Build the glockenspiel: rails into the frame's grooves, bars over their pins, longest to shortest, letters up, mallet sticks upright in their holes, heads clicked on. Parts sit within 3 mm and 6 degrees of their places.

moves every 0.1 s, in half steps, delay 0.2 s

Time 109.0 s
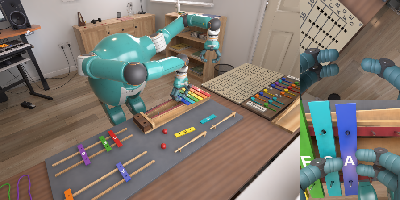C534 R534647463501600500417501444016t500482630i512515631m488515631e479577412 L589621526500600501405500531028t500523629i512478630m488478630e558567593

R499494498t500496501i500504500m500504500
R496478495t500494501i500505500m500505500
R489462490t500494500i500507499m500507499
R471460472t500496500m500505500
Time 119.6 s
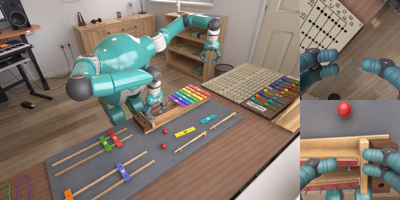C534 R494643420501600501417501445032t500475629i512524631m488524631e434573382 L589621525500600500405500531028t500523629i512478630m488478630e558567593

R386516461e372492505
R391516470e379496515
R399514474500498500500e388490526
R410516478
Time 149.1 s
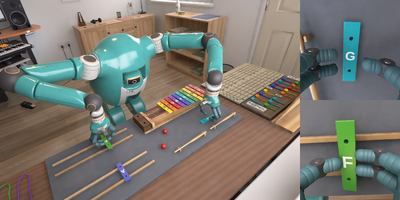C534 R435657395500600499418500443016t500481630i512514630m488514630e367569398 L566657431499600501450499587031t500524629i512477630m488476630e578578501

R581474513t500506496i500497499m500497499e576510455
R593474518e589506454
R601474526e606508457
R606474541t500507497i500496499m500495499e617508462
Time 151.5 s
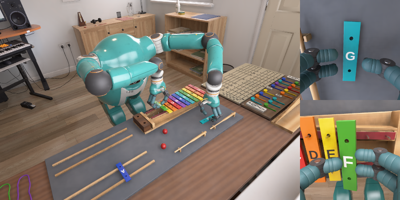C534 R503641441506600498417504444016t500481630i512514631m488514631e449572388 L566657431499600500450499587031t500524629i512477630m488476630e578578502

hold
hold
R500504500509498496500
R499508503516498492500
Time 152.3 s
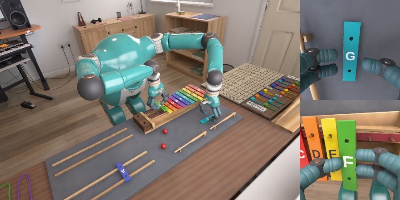C534 R503642441515599507418516444016t500481630i512514631m488514631e442575385 L566657431499600500450499587031t500524629i512477630m488476630e578579502

R500500500
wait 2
R500502500502500499500
R498504501504500498500
R498510501
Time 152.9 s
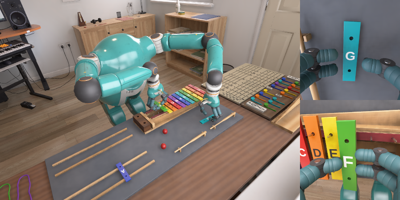C534 R503642441516598510419519444016t500481630i512514631m488514631e439576384 L566657431499600500450499586031t500524629i512477630m488476630e578579502

R500516500
R500524500
R500526500
R500516500
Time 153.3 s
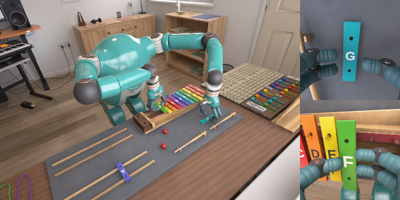C534 R503644441517598512419521445016t500481630i512514631m488514631e439578383 L566657431499600500450499587031t500524629i512477630m488476630e578578502

hold
R500500500
hold
Ri500498499m500498500 L500502500t500495500i500504500m500504500
R500502500t500501499i500499500m500499500 L500516500m500505500
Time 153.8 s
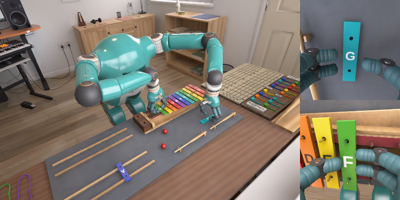C534 R503648441517598512419521445016t500481630i512514631m488514631e439580383 L566657431499600500450499587031t500524629i512477630m488476630e578578501

Rt500499500i500501500m500501500 L500528500502500499500i500504500
R500500500t500498500i500502500m500502500 L500522500t500497500i500504500m500505500
R500492500t500496500i500504500m500504500 L502510499i500504500m500505500
R497476495t500495500i500505500m500505500 L500504500t500498500i500504500m500505500
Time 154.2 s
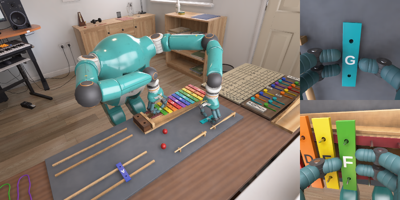C534 R503648441517598512419521445017t500481630i512515631m488515631e439580383 L566661431500600501450499587022t500520629i512481630m488481630e578580501

R493462486t500495500i500508500m500507500 Lt500501500i500501500m500501500
R480464463498500501500e459470493 Lt500499499i500501499m500501499
R469476439497500504500i500504499m500504499e439474489 Lt500497499i500502499m500503499
R459492418498500505500e421488487 Lt500497499
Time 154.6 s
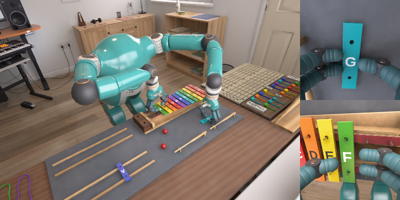C534 R502642438517598512419521445028t500476630i512521631m488521631e437578383 L567662431500600501450499586018t500519629i512484630m488484631e578581500

R453506405498500505500e413496488 L500500500
R448514394496500506500t500501500
R445518389494500507500 L500498500i500502500m500503499
R444520385494500507500 L500496500
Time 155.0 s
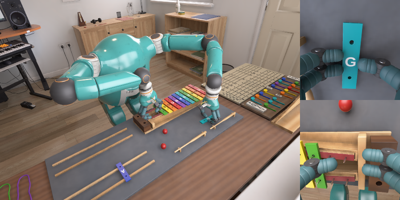C534 R492642420514599509419517444032t500475630i512524630m488523630e421574380 L567662431500600501450499587017t500518628i512484630m488484631e578581500

R444520385494502507500 L499494498
R444520387493502508500 L495484498500498500500t500497499i500502500m500503499
R445518389493500508500e451494510 L487470495500496500500t500496499m500504499
R447518397494500507500 L470462488500486500500t500495498i500503499m500504498
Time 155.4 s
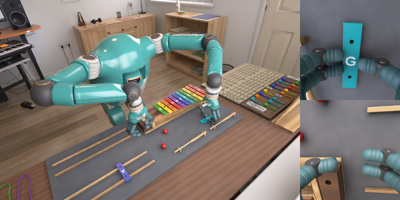C534 R480646395509599505418510444031t500476630i512524630m488524630e403575381 L566661431500600501450499586016t500518629i512485630m488485630e578581501

R453516405496500506500 L453460480500472500500i500504498m500505498
R457518414496500506500 L436464477500460500500t500494497i500505498m500506497
R463516422495500504500 L425464476499450498500e475472461
R468514433495500503500 L408466484499436498500t500493497i500506498m500507497e473464462
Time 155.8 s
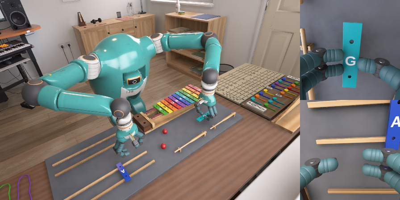C534 R469649375504600503417505444031t500476630i512524630m488524630e394575383 L560654428500600501440499580016t500518629i512485631m488485631e577577498

R472514445496500502500 L396466496500424500500t500492496i500506497
R479518461 L392468511500418500500t500491496
R487520473498500501500 L390472521500414500500t500492496
R493514486 L391476527500414500500
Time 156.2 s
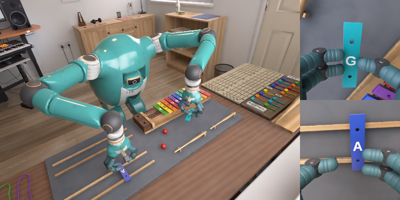C534 R461653359501600500417501444031t500476630i512524630m488524630e392577383 L538645425500600501408500538016t500518630i512485631m488485631e571570491

L397478531500418500500t500493496i500505498m500506497e468462475
L404480532500428500500t500494496e466464474
L413486528500440500500i500504498e463468473
L425494524501452502500t500494497m500505498
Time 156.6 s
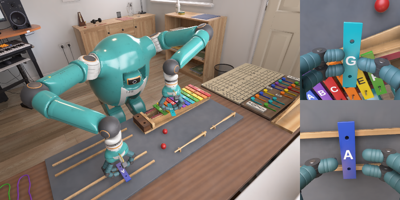C534 R460655356501600500417500444031t500476630i512524630m488524630e392578383 L515640431501600500402501478016t500518630i512485631m488485631e564563485

L436498519501462502500
L453510513500474500500
L473522508500484500500
L487518506501492502500
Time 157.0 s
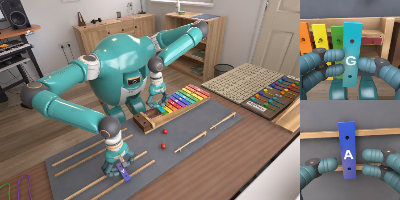C534 R460656356501600499417500444031t500476630i512524630m488524630e392578383 L499639436500600501415501448016t500518630i512485631m488485631e557558479

L496506502
Lt500495497m500504498
hold
L500500500
L500502500t500494497
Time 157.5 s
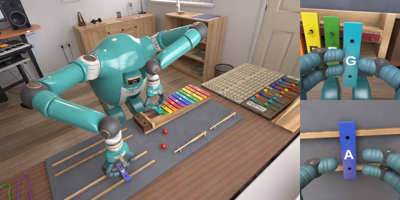C534 R460656356501600499417500444031t500476630i512524630m488524630e392578383 L497642437500600501418500443016t500518630i512485631m488485631e555559477

L500506500
L500510500
L500516500
L500522500
L500526500
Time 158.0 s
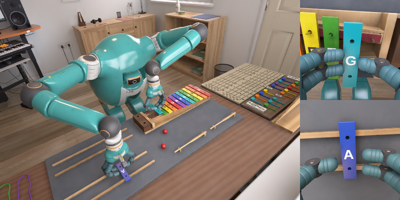C534 R460656356501600499417500444031t500476630i512524630m488524630e392578383 L497643437500600501418500443016t500518630i512485631m488485631e555560477

L500518500
L500506500497498499500
hold
L500500500500500500500
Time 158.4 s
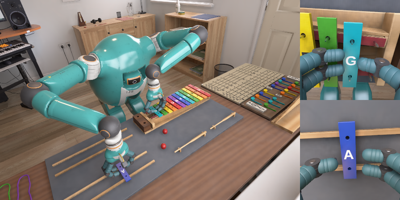C534 R460656356501600499417500444031t500476630i512524630m488524630e392578383 L497647437500600501418500443016t500518630i512485631m488485631e555562475

hold
hold
R504516498501500502500t500503500i500497500m500497500 L502502499t500495497i500503499m500503499
R505528497t500505500i500495500m500495500 Lt500498499i500501500m500501500
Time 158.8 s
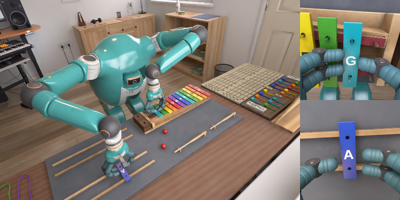C534 R460656356501600499417500444031t500476630i512524630m488524630e392578383 L497647437500600501418500443016t500518630i512485631m488485631e555562475

R504524498501500502500 L500500500t500501500i500499500m500499500
R502510499t500503500i500495500m500495500 L502494499t500502500i500498500m500498500
Rt500503500i500495500m500495500 L506478499500502500500t500504500i500496500m500496500
Ri500495500m500495500 L516462497500508500500t500506500i500493500m500493500
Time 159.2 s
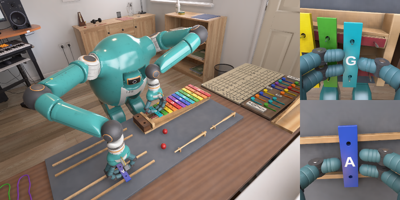C534 R461660356500600500417500444022t500480630i512519630m488519630e394580382 L497647437500600501418501443016t500518630i512485631m488485631e555562475

Rt500498499i500500501m500501500 L541464489500520500500t500504500
Rt500506495i500495497m500495497 L567478484500532500500
R500502500t500513491i500490494m500490494 L589496478500546500500e540508538
Rt500517490i500486492m500486493 L604508473500558500500
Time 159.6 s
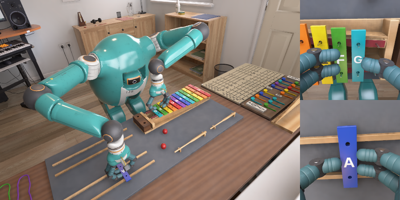C534 R461660356500600500417500444020t500480630i512517631m488517631e394580382 L503641435500600500412500452028t500523630i512479631m488479631e558560479

R500500500t500514492i500488493m500488494 L614516470500570500500
R500500500t500515492i500487494m500486494 L621522470500578500500
R500498500t500515492m500487494 L622522469500584500500
R500494500t500514493i500488495m500488495 L622520469500584500500
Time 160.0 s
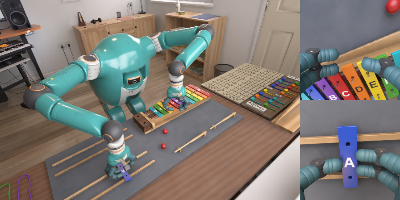C534 R461660356500600500417500444016t500482628i512515630m488515629e394580382 L527643430500600500400500496029t500524630i512478631m488478631e567564487

R503484505t500513493i500489495m500489495 L614520470500578500500e515528513
R505476515t500511493i500491495m500491495 L604518473500570500500e508520507
R513474532t500510494i500493496m500492496 L593518476499560498500
R519474549t500508495i500494497m500494497 L583516479499548498500
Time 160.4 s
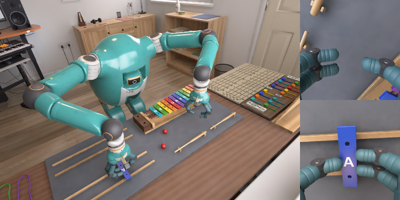C534 R461657357500600500417500444016t500482630i512515630m488515630e394579382 L552647423499600501414499552029t500524630i512478631m488478631e572572492

R523476562i500495497 L569518483500538500500
R527478571t500507496m500495498e509484500 L559516483498530501500
R532480582t500506496 L545520488499522498500
R536480591i500496498m500496498 L530520493499514498500
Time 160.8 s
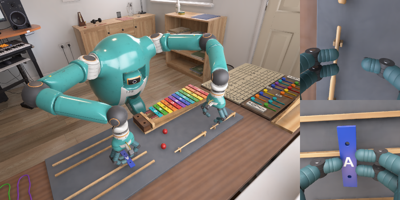C534 R465652368500600500417500444016t500482630i512515630m488515630e394577382 L569651419499600501436498577029t500524630i512478631m488478631e573577492

R539480601 L514514496
R541478607
R540478609e557490493
R542478608
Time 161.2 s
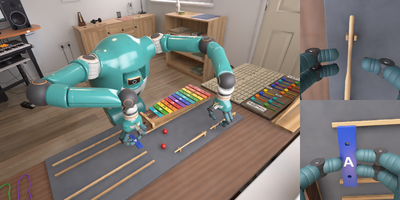C534 R474647389500600500417500444016t500482630i512515630m488515630e399575381 L575654417499600501443499582029t500524630i512478631m488478631e572581490

R540480603
R535482594
R532484582
R531486574
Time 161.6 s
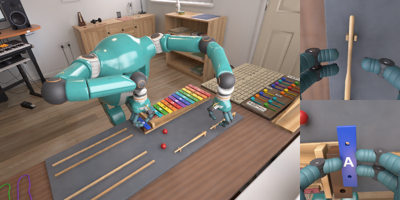C534 R483643412500600500417500444016t500482630i512515630m488515630e413574380 L575654417500600501443499582029t500524630i512478631m488478631e572581490

R526490565
R521494554e553492510
R515504542e540492510
R512510530e529502506
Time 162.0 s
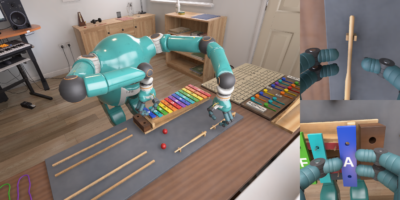C534 R489640427501600500417501444016t500482630i512515630m488515630e428573381 L575654417500600501443499582029t500524630i512478631m488478631e572581490

R507508514
hold
R500500500
hold
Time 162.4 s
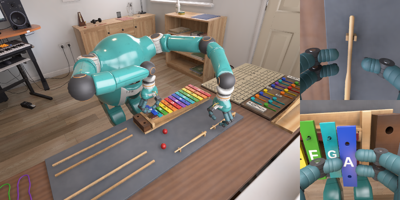C534 R491642433500600501417501444016t500482630i512515630m488515630e435573383 L575654417500600501443499582029t500524630i512478631m488478631e572581490

hold
R497502499503498496500
R496506497505498496500
R496506497505500497500 L500500500
R497506499504500498500
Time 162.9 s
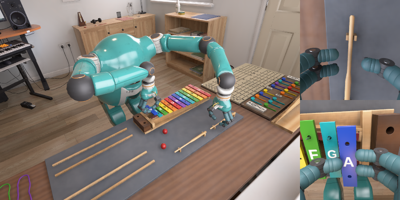C534 R491642433502600502418503443016t500482630i512515630m488515630e434573383 L575654417500600501443499582029t500524630i512478631m488478631e572581490

R500510500
R501516502
R501522502
R500522500
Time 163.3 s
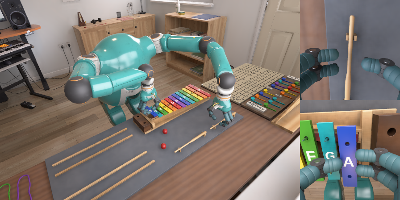C534 R491644432503600504418505443016t500482630i512515630m488515630e432575382 L575654417500600501443499582029t500524630i512478631m488478631e572581490

R499514498
hold
hold
R500502500t500508496i500494498m500494498
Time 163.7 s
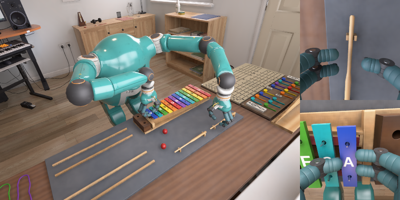C534 R491647432503600504418505443016t500482630i512515630m488515630e433577382 L575654417500600501443499582029t500524630i512478631m488478631e572581490

Rt500506497i500495498m500495498 L500502500t500493500i500504500m500505500
Rt500502499i500498499m500498499 L502512499i500505500
Rt500499500i500501500m500501500 L502524499500502500500t500493499i500505500m500505500
Rt500498500i500502500m500502500 L502524499i500505500m500505500
